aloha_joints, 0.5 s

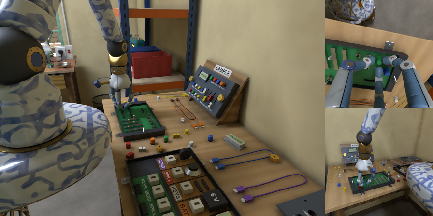R joints -59 40 -6 114 9 26 -24, 304 343 42, 0 1 -100, 33 94 1, 20, tips 0 -19 146, 15 9 146, -15 9 146. Torso joints 574. Base. Camera 200 -479 426, 30 85 -43, 95 -32 1
[-1.035, 0.700, -0.101, 1.994, 0.156, 0.446, -0.415, 0.14, 0.000, -0.019, 0.146, 0.015, 0.009, 0.146, -0.015, 0.009, 0.146, 0.574, 0.000, 0.000, 0.000]

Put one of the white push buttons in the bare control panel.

[-0.771, 0.591, -0.102, 2.101, 0.142, 0.448, -0.672, 0.16, 0.000, -0.020, 0.146, 0.017, 0.010, 0.147, -0.017, 0.010, 0.146, 0.574, 0.000, 0.000, 0.000]
